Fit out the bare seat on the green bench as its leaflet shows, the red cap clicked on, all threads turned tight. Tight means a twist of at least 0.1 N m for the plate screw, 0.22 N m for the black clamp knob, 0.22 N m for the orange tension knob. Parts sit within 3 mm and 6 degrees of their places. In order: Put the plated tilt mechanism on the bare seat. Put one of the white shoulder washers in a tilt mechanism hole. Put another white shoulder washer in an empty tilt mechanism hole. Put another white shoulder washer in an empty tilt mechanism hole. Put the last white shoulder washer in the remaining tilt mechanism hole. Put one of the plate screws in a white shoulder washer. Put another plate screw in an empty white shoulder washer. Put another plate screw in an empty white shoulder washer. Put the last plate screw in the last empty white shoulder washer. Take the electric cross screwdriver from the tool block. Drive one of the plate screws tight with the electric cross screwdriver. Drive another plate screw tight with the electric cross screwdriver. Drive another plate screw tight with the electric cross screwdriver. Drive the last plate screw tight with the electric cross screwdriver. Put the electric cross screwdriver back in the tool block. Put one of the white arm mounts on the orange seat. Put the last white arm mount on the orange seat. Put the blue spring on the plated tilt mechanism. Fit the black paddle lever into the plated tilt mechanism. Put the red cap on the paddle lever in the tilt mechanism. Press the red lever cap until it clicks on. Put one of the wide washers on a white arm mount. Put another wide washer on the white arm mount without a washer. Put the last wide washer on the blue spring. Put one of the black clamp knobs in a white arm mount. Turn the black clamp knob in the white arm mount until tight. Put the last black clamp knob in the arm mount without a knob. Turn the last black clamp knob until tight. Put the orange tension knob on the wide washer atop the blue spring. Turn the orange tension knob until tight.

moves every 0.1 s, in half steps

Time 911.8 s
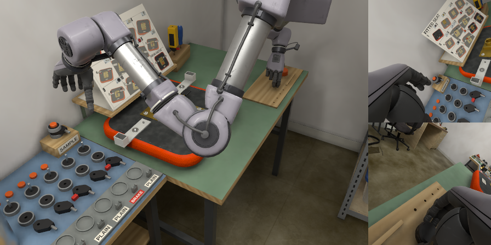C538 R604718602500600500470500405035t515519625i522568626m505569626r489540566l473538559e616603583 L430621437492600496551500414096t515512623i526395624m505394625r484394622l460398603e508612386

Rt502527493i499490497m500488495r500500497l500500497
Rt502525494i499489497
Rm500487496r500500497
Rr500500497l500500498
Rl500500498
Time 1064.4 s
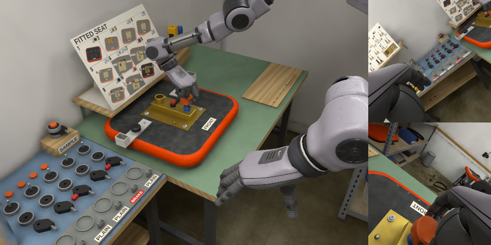C538 R496686527500600501579500439043t515517624i523576625m505575625r489540561l473538556e540600517 L529621349496600492587500451096t515512623i526395624m505394625r484394622l460398603e621612345

R500502502498604500500r500501497l500500498
R500502502498612502500
R500502502498616502500r500501498l500501498
R500502502498616500500
R500502500498618500500r500501498l500501498
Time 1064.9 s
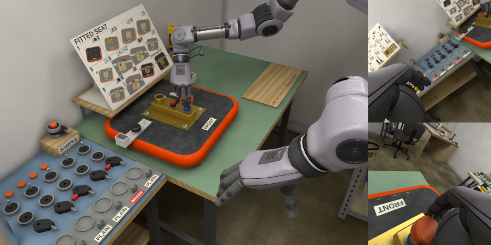C538 R496686528501600501489501401043t514517624i523576625m505575625r488541557l473539553e568615540 L529621349496600493587500451096t515512623i526395624m505394625r484394622l460398603e621612344

R500502500498616502500
R500502502498616502500
R500502502498612502500i499487498r500501499l500501499
R500502500500610502500
R500502500500608502500
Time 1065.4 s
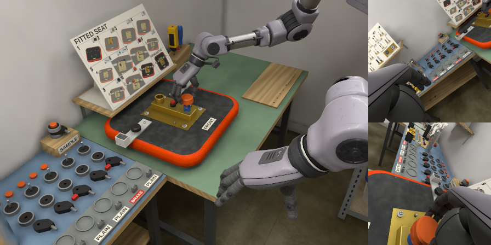C538 R496686528502600500409502459043t515517624i523576625m505574625r488543555l472540551e595622543 L529621349496600493587500451096t515512623i526395624m505394625r484394622l460398603e621612344

R500502500501610504500
R502502500502612502500
R502502500502614502500
R500502500502614502500
R500502500502616502500
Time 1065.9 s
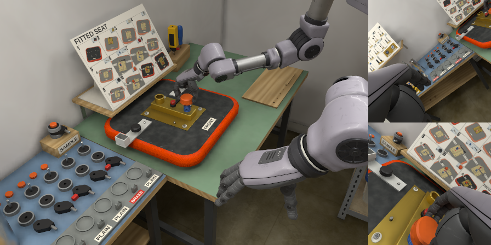C538 R496686528500600499419501559043t514516624i523575625m505574625r488543555l472540551e599629520 L529621349496600492587500451096t515512623i526395624m505394625r484394622l460398603e621612345

R500502500502616500500
R500502500502614500500
R500502498504614499500
R500502498504616497500t504525495m500488497
R500502498502616498500
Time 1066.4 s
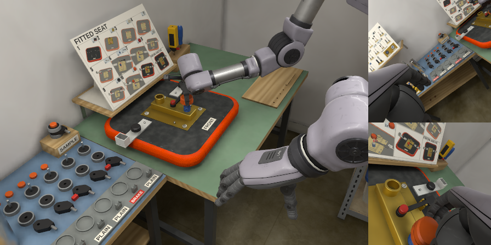C538 R496686528500600499512501599043t513516624i523575625m505574625r488543555l472540551e578626505 L529621349496600492587500451096t515512623i526395624m505394625r484394622l460398603e621612345

R500502498502614498500
R500500498502592498500
R500500498500570498500t506524495
R500500500500540500500
R500500500500516500500
